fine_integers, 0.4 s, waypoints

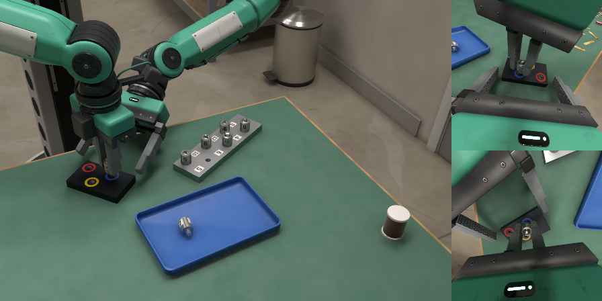R 647 -144 43, 0 0 -100, 98 18 0, 18. L 623 -132 34, 48 -76 -43, -85 -53 0, 109. Camera 1287 -364 594, -64 46 -62, 57 82 2
64687,-14430,4277,-20086,-24113,-3,1767,62272,-13192,3420,20066,-11022,12674,10932

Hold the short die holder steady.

64682,-14392,4241,-19987,-24193,-8,0,62668,-13717,1763,19991,-11107,12659,10932
